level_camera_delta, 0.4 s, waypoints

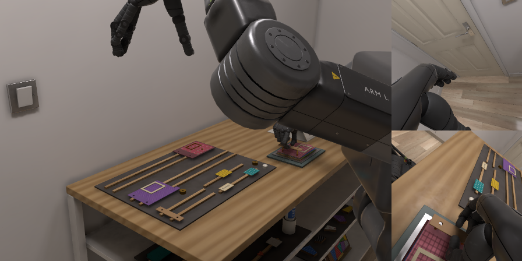R 355 598 1416, 9 99 -7, -63 0 -78, 8, tips 18 30 107, 18 61 109, 6 45 65, -10 42 58, -22 41 52. L -70 115 715, 0 100 0, 100 0 -9, 96, tips 15 12 123, 21 -106 124, 4 -106 125, -13 -107 122, -28 -104 102. Base. Camera 646, 0 35 94, 100 0 0

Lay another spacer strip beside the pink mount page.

R500502501500500500492t500502498i501494497m500500500r500499500l500500500 L500500500500500500500 B500500500
